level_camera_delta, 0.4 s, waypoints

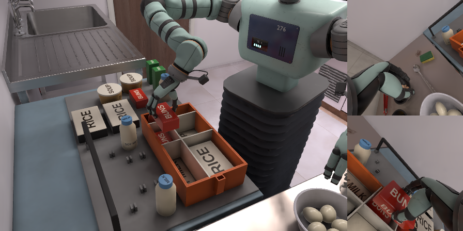R -28 481 681, 0 100 1, -90 0 -43, 50, tips 12 6 105, 17 68 105, 3 69 105. L 319 399 363, 0 100 0, 71 0 71, 19, tips 13 -23 105, 18 -55 105, 3 -56 105. Base. Camera 649, 0 59 81, 100 0 0

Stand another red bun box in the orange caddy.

R500524500499500500485t501520498i500486498m500493499 L500500500500500500501t500500500i500500500m500500500 B500500500
